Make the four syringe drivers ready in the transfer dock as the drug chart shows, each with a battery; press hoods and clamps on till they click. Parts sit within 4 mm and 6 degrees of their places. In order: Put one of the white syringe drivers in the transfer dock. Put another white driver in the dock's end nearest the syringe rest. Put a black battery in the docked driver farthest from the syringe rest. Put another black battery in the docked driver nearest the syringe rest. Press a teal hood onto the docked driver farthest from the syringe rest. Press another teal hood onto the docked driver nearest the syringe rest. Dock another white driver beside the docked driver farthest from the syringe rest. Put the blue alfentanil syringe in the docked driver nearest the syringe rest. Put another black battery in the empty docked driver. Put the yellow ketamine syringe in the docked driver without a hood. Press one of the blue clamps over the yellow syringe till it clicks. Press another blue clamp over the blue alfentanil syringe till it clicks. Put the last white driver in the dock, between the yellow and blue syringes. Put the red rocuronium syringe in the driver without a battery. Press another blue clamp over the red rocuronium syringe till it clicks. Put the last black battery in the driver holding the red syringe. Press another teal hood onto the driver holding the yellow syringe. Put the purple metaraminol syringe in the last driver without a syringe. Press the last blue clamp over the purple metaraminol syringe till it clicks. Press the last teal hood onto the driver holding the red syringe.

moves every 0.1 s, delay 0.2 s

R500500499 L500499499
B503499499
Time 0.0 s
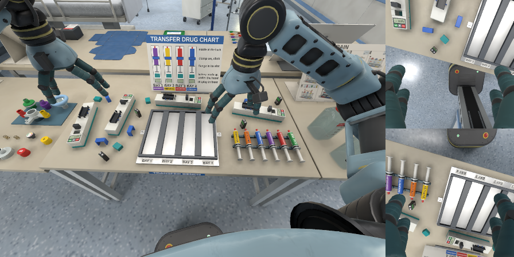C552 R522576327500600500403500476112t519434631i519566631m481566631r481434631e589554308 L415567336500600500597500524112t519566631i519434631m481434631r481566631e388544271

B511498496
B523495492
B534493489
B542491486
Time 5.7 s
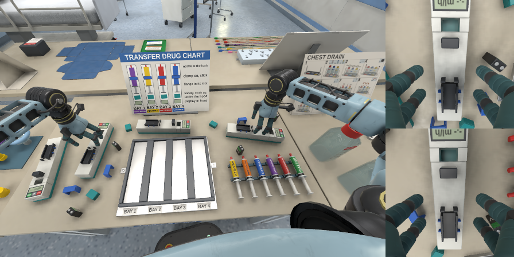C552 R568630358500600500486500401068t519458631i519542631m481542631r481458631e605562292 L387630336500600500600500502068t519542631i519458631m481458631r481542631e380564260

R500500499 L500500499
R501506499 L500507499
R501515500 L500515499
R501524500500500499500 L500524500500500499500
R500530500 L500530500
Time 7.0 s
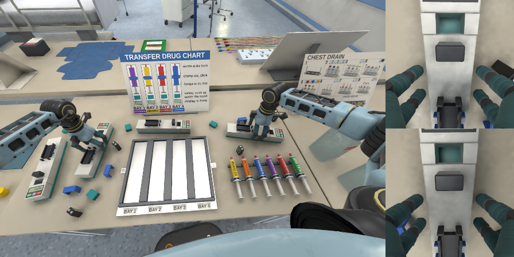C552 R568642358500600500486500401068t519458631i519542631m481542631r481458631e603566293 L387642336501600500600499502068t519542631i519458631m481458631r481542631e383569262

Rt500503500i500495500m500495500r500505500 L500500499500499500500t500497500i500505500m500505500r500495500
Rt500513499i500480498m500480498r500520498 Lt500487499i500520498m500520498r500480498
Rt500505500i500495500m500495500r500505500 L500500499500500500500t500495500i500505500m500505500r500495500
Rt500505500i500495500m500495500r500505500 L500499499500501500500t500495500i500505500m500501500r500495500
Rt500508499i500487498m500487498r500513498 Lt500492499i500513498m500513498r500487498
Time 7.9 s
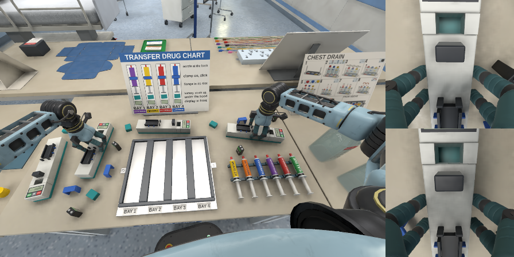C552 R568643358500600500486500401050t519467630i519533631m481533631r481467631e603566293 L387643336501600500600499501050t519533631i519467631m481467631r481533631e383569262

R493466495501506500500t500524493i500463486m500463486r500537486 L503473497500489500500t500478494i500537487m500537487r500464487
R486458490501511500500t500522495i500465488m500465488r500535488 L506470495500483500500t500479495i500535489m500535489r500466489
R477459484501516501500t500521495i500466489m500466489r500533489 L507471495500478500500t500481495i500533489m500533489r500468489
R470467480501520501500t500520495i500467489m500467489 L508476495500476499500t500481496i500532490m500532490r500469490
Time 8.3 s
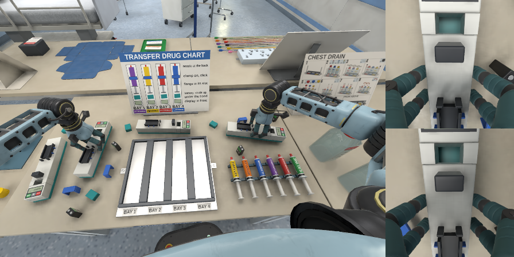C553 R567637357501600500483500401049t519467630i519533631m481533631r481467631e605564291 L387638336500600500600500507049t519532630i519467631m481467631r481532631e381567260

R464478477501522501500i500468490m500468490r500532490 L509481495500475499500t500482496m500531491r500470491
R461487475501524501500t500519496 L510485494500475499500i500531491
R460493474501524501500r500531490 L510487493500475500500
R459496474501525501500 L511489493500475500500
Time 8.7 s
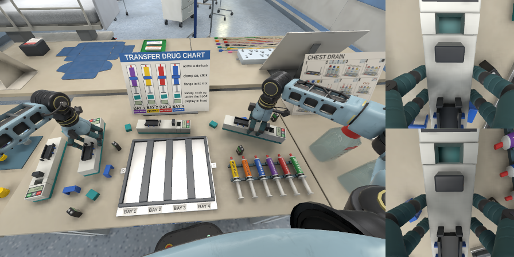C553 R558628352500600502464502407050t519467630i519533631m481533631r481467631e606563291 L390631335501600500595499532050t519532630i519467631m481467631r481532631e380565259

R459497473501525500500e490505511 L513491493500475500500
R459497473500525500500e488506513 L514492493500475499500
R459497473501525500500e487506514 L514494492500474499500
R458497474501524501500 L514494492500474499500
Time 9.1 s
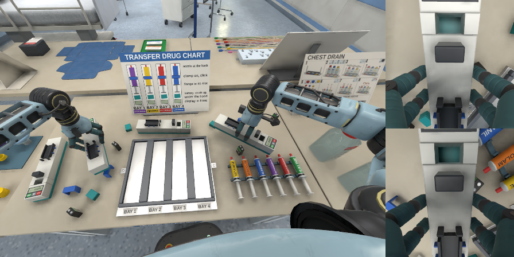C553 R544627343501600503438503422050t519467630i519533631m481533631r481467631e603564293 L394628333501600500581499559050t519532630i519467631m481467631r481532631e379564257

R459497474501524501500 L514495491500474499500
R459497473501524501500 L514496492500475499500
R459497473501525500500 L515497492500475500500
R459497473501525500500 L515497492500475500500
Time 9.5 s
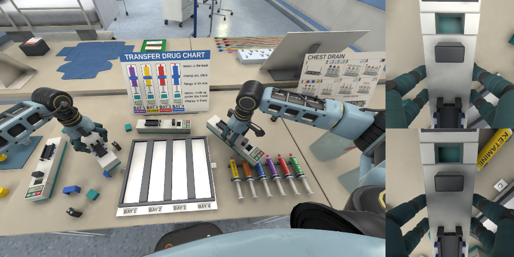C553 R533627337501600504422503438050t519467630i519533631m481533631r481467631e599567298 L398627331502600501564498577050t519532630i519467631m481467631r481532631e378564256

R459497473501525500500 L515497492500474500500
R461497475501523500500 L514497492500475499500
R472497481501517500500 L511497493500482499500
hold
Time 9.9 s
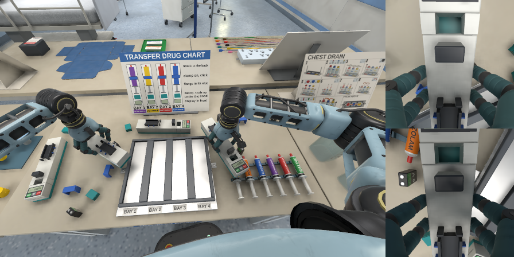C553 R521627329503600504408505461050t519467630i519533631m481533631r481467631e591571303 L402627329502600501541498591050t519532630i519467631m481467631r481532631e378565255

R493498494
hold
R500498498
hold
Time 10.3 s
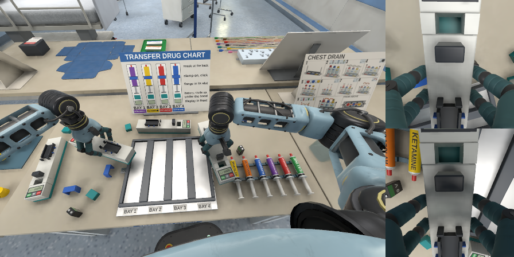C553 R515626326504600505404505472050t519467630i519533631m481533631r481467631e588573305 L404627328502600502530498595050t519532630i519467631m481467631r481532631e378565255

hold
hold
R501498499
R502498499
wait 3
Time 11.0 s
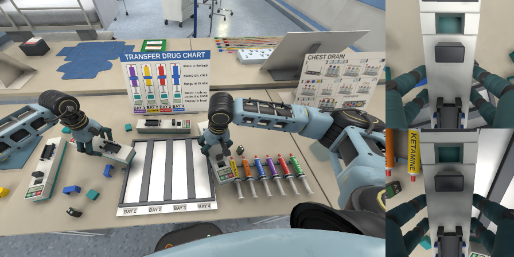C553 R515627325504600505404505472050t519467630i519533631m481533631r481467631e588573305 L404627328502600502530498595050t519532630i519467631m481467631r481532631e378565255

R488498491500508500500 L505497497501492500500
R476499483500514500500 L509497495501484500500
R465503477501518500500 L513497493501478500500
R463509476501517500500 L514498492500476500500
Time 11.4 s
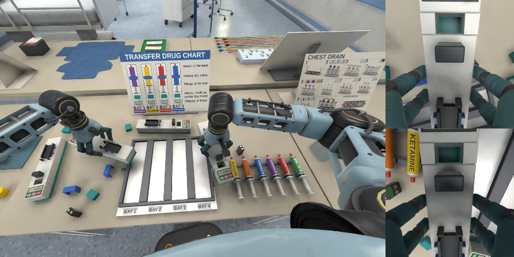C553 R513627324504600504403505477050t519467630i519533631m481533631r481467631e586574306 L405627328502600502524497597050t519532630i519467631m481467631r481532631e377565255

R471515481501512500500 L514498492500475500500
R482518487500507500500 L515497492500474499500
R492514493 L516497492501474499500
R498508497 L516497492501474500500
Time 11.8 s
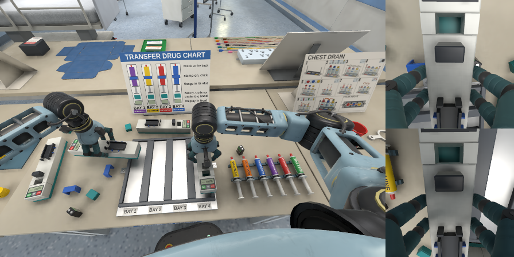C553 R503631318505600504400506492050t519467630i519533631m481533631r481467631e577579308 L409627326502600503498497600050t519532630i519467631m481467631r481532631e378566254

L516497492501475500500
L515497492500475500500
R501498499 L515497492500475499500
L515497492500474500500
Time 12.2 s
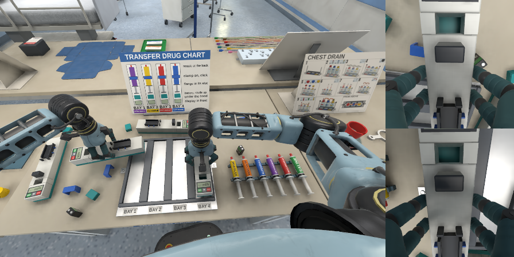C552 R502633318505600504400505493050t519467630i519533631m481533631r481467631e576580308 L414627324501600504471496596050t519532630i519467631m481467631r481532631e378567254

L516497492500474500500
L516497492501474500500
L516497492501475500500
L515497492501475500500
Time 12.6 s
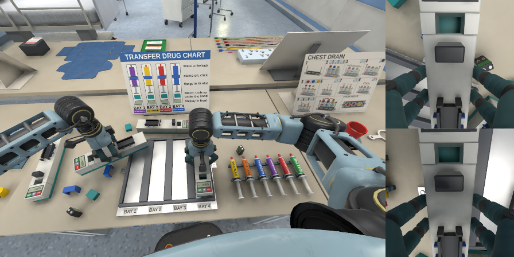C553 R503633318505600504400505493050t519467630i519533631m481533631r481467631e576580308 L418627322500600504446496584050t519532630i519467631m481467631r481532631e378568254

L515497492500475500500
L515497492500474500500
L515497492500474500500
L515497492501474500500
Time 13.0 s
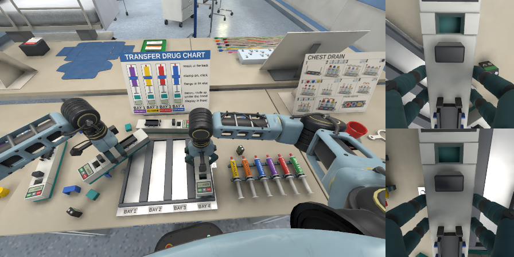C552 R503633318505600504400505493050t519467630i519533631m481533631r481467631e576580308 L423627320498600505425496566050t519532630i519467631m481467631r481532631e379569255

L515497492501475500500e504502505
L515498492501475500500e504501506
L515498492500475500500
L516497492500475500500
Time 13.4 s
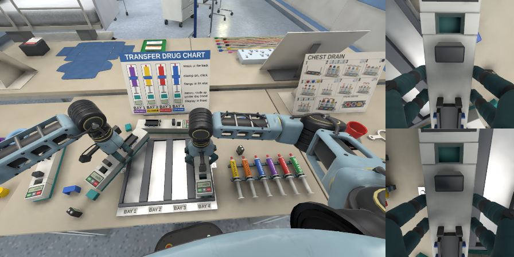C552 R503634318505600504400505493050t519467630i519533631m481533631r481467631e576580308 L427627318497600505410495543050t519532630i519467631m481467631r481532631e380570256

L516497492500475500500
L516499492501475500500
L517503491501475500500
L518508491500476500500
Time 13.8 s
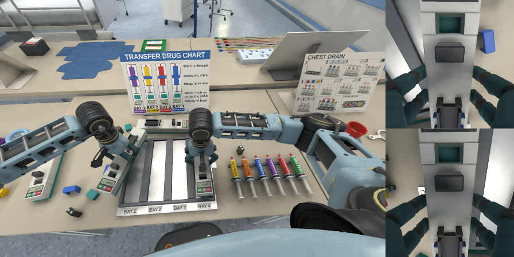C553 R502633318505600504400505493050t519467630i519533631m481533631r481467631e576580308 L432627316495600504401495515050t519532630i519467631m481467631r481532631e381571258

L515515492500481500500
L511518494500487500500
L506515496
hold
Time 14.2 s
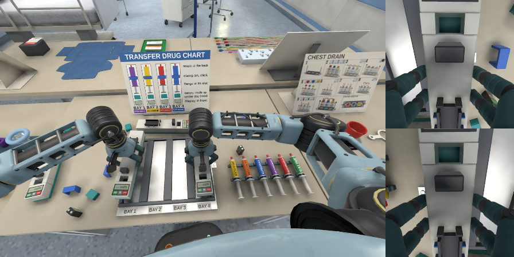C552 R502633318505600504400505493050t519467630i519533631m481533631r481467631e576580308 L436631314495600503400495496050t519532630i519467631m481467631r481532631e383574259

hold
hold
hold
R500498499501501500500 L500498499501500500500
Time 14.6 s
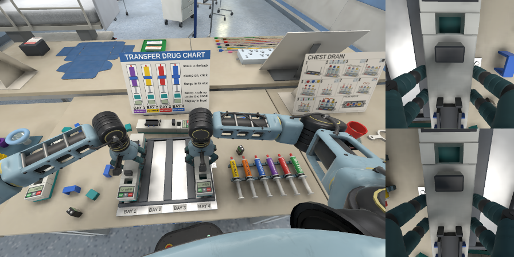C552 R502633318505600504400505493050t519467630i519533631m481533631r481467631e576580308 L437633314495600503400495493050t519532630i519467631m481467631r481532631e384576259

R500499499501501501500 L500499499502500500500
R499502499 L500502499
R500504499 L501504498
R499504498 L502504499
R498502498 L503502499
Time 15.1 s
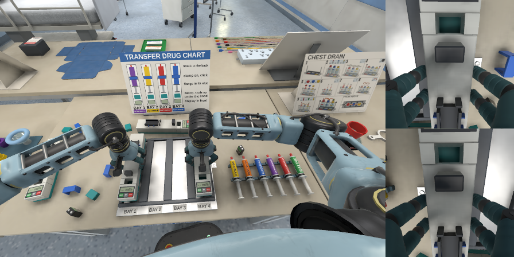C552 R502634318504600504400505494050t519467630i519533631m481533631r481467631e576580308 L437634314495600504400495493050t519532630i519467631m481467631r481532631e384576259

R498502497e496498502 L503502498
R499503496 L502503496
R501504497499500501500 L500504496t500483497i500531490m500531490
R502505498499500502500 L499505498499500499500
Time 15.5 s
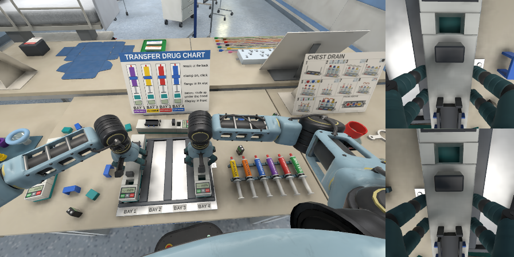C553 R502636317504600504400505494050t519467630i519533631m481533631r481467631e575580308 L437636313495600505400495493050t519532630i519467631m481467631r481532631e384577259

R502506500498500503500 L498506500498500497500
R503506501498501504500 L498506501498500496500
R503506501497501503500 L498506501498500496500
R502504500498500503500 L498504500
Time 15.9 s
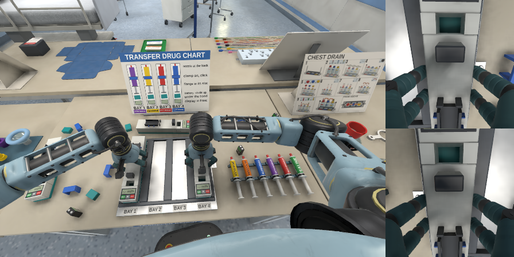C552 R502638317502600502400502494050t519467630i519533631m481533631r481467631e577581307 L437638313497600503400497493050t519533631i519467631m481467631r481533631e384577258

L499502499499500498500
R501500499
hold
hold
